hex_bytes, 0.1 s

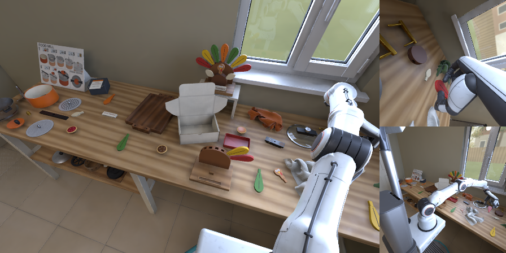R 742 662 459, -5 89 -45, 96 -7 -26, 18, tips 24 39 155, 24 92 157, 9 64 89, -14 61 80, -31 59 73. Base. Camera 1600, 0 72 69, 100 0 0

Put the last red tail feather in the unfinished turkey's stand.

812807804800800800FA58008008008008008008008008008008008008008008007BF819800
